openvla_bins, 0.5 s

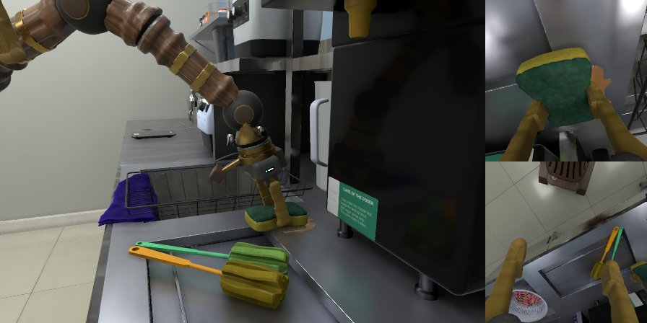R -266 -102 293, 1 97 23, 46 -21 86, 100. L 66 99 650, 32 90 31, -31 -21 93, 49. Camera 1072, -2 -97 -23

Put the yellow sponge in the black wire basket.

128 128 128 128 128 128 255 149 123 150 128 128 128 122
